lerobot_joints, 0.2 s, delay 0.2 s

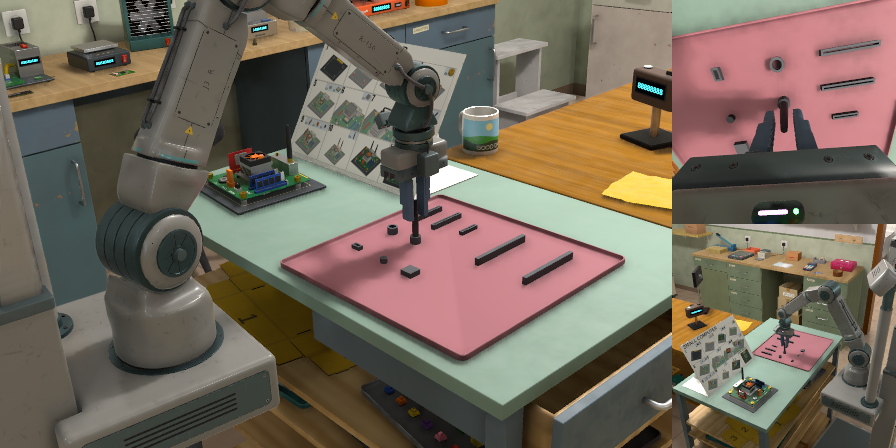R joints -15 25 -16 107 9 48 -98, 539 20 65, 0 0 -100, 100 5 0, 22. Torso joints 413. Base. Camera -265 -983 626, 49 77 -41, 83 -56 -6
{"j1.pos": -15.2, "j2.pos": 25.3, "j3.pos": -16.0, "j4.pos": 107.2, "j5.pos": 8.9, "j6.pos": 48.4, "j7.pos": -97.9, "grip.pos": 20, "t1.pos": 412.8, "forward.pos": 0.0, "left.pos": 0.0, "turn_left.pos": 0.0}

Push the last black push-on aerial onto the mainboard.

{"j1.pos": -14.3, "j2.pos": 27.9, "j3.pos": -15.0, "j4.pos": 108.7, "j5.pos": 9.9, "j6.pos": 44.2, "j7.pos": -98.7, "grip.pos": 20, "t1.pos": 412.8, "forward.pos": 0.1, "left.pos": 0.0, "turn_left.pos": 0.0}
